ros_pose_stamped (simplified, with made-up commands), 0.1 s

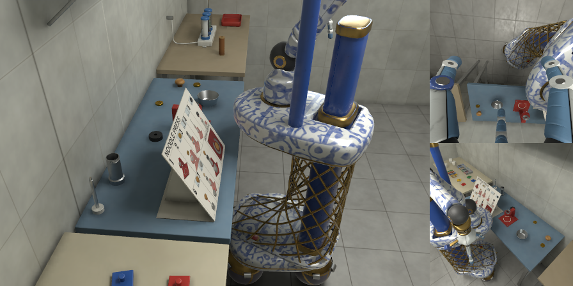R 51 -320 379, 0 0 -100, 0 100 0, 142, tips 0 -82 147, 71 41 147, -71 41 147. Base. Camera -417 1279 928, 43 -70 -58, -86 -52 -1
pose: {position: {x: 0.0510, y: -0.3199, z: 0.3786}, orientation: {x: 0.000, y: 1.000, z: 0.000, w: 0.000}}
gripper: {position: 0.1421}
thumb: {thumb_x: 0.0000, thumb_y: -0.0818, thumb_z: 0.1467}
index: {index_x: 0.0707, index_y: 0.0408, index_z: 0.1467}
middle: {middle_x: -0.0707, middle_y: 0.0408, middle_z: 0.1467}
base: {forward: 0.0000, left: 0.0000, turn_left: 0.000}

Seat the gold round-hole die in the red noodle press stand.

pose: {position: {x: 0.0605, y: -0.3173, z: 0.3725}, orientation: {x: 0.004, y: 1.000, z: 0.000, w: 0.000}}
gripper: {position: 0.1404}
thumb: {thumb_x: 0.0000, thumb_y: -0.0768, thumb_z: 0.1467}
index: {index_x: 0.0657, index_y: 0.0378, index_z: 0.1467}
middle: {middle_x: -0.0657, middle_y: 0.0378, middle_z: 0.1467}
